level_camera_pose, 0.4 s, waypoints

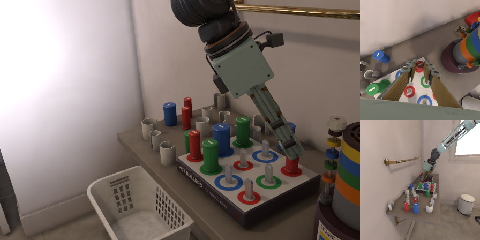R 205 331 588, 50 86 -4, -8 0 -100, 26. Camera 439, -3 41 91, 100 7 0
R551583397550586496492500400026

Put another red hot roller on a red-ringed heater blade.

R551584397550586496492500400041
